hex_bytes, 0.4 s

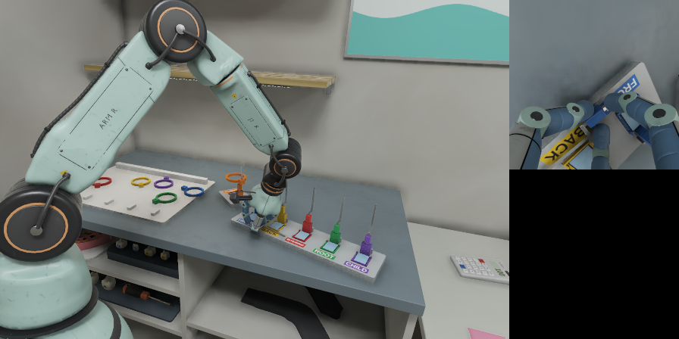R 18 455 774, -25 91 34, 19 -30 94, 21, tips 0 -9 145, 19 10 148, -16 19 147. Base. Camera 487, 1 35 94, 100 -4 0

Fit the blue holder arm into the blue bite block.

83C83774E800800800D8080078E80D7F78047F380C7997F6800800800
